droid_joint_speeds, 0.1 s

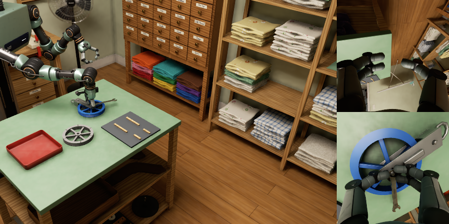R joints 56 -8 38 8 -102 -124, 628 -106 38, -16 19 -97, -65 72 25, 9, tips 0 -15 130, 12 9 131, -12 12 130. L joints 3 17 136 15 -102 -109, 481 273 136, 56 0 -83, 44 85 30, 32, tips 0 25 129, 12 -24 131, -12 -24 130. Torso joints 660. Base. Camera 1433 -1554 1087, -19 81 -56, 97 25 4

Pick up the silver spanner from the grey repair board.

[0.18, -0.03, -0.38, -0.07, 0.12, -0.22, 1.00, 0.000, 0.000, 0.000, 0.000, 0.000, 0.000, 0.000, 0.000, 0.000, 0.01, -0.01, -0.02, -0.01, 0.00, -0.01, 0.75, 0.000, 0.000, 0.000, 0.000, 0.000, 0.000, 0.000, 0.000, 0.000, 0.000, 0.000, 0.000, 0.00]
